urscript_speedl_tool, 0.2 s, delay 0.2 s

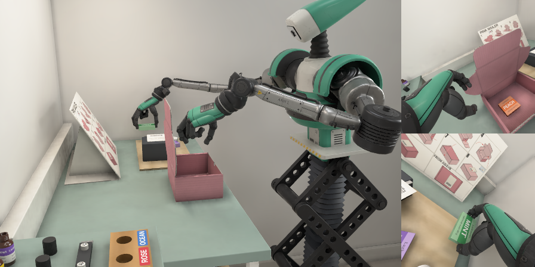R -258 429 1798, -1 100 0, -97 -1 -22, 71, tips 15 4 124, 23 89 125, 6 89 125, -10 40 60, -21 40 55. L -15 303 1098, -15 92 36, 99 15 2, 44, tips 14 -18 124, 24 -76 125, 6 -76 125, -10 -40 67, -21 -39 60. Base. Camera 1377, 0 25 97, 100 1 0

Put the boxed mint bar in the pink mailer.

speedl(in_tool([0.001, -0.002, -0.040, 0.00, 0.00, 0.00]), a=5) # right
rq_move(108) # right
set_thumb([0.000, 0.000, 0.000]) # right
set_index([0.000, 0.000, 0.000]) # right
set_middle([0.000, 0.000, 0.000]) # right
set_ring([0.002, 0.004, -0.007]) # right
set_little([-0.002, 0.004, -0.006]) # right
speedl(in_tool([0.000, 0.000, 0.000, 0.00, 0.00, 0.00]), a=5) # left
rq_move(138) # left
set_thumb([0.000, 0.000, 0.000]) # left
set_index([0.000, 0.000, 0.000]) # left
set_middle([0.000, 0.000, 0.000]) # left
set_ring([0.000, 0.000, 0.000]) # left
set_little([0.000, 0.000, 0.000]) # left
set_base([0.000, 0.000, 0.00])
